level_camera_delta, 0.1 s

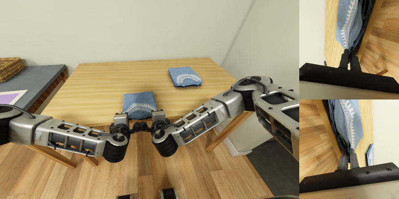R 26 419 316, -9 50 86, -5 -87 50, 7. L -114 420 302, -8 50 86, 5 86 -50, 7. Base. Head -7 45. Camera 1252, 0 70 71, 100 0 0

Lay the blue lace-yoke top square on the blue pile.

R500483507496500499499 L499482507496500500499 B500500500
